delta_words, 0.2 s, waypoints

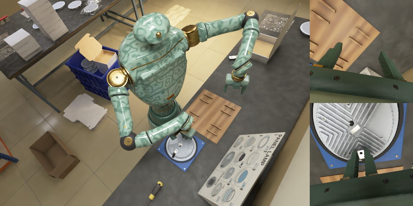R 11 1029 416, -1 100 0, -80 0 60, 14. L 310 901 625, 1 100 0, 96 -1 -27, 80. Base. Camera 1087, -14 83 54, 99 17 0

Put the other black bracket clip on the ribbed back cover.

R down 3 tipaway 0 close 4 L right 0 tipaway 0 B500500500
